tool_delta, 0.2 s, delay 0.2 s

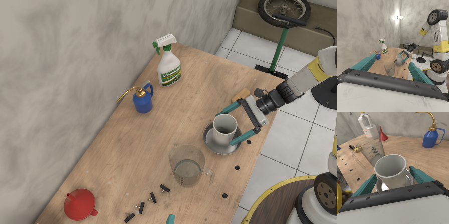R 153 1018 539, -82 50 -28, -32 0 95, 110. L 24 624 109, 9 39 92, 94 27 -20, 110. Camera 1112, -5 85 52, 100 6 0

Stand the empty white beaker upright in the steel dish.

R519501424500500500500 L500500500500500500500
